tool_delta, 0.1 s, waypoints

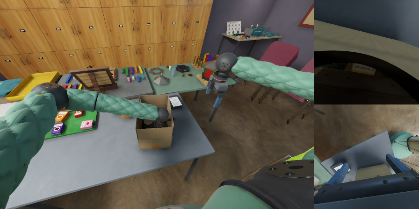R 312 438 520, 0 100 0, 4 0 -100, 110. L 24 715 458, 0 100 1, 4 1 -100, 84. Base. Camera 750, 0 68 73, 100 0 0

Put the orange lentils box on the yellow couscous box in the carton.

R500500500 L499500440500500500500 B500500500
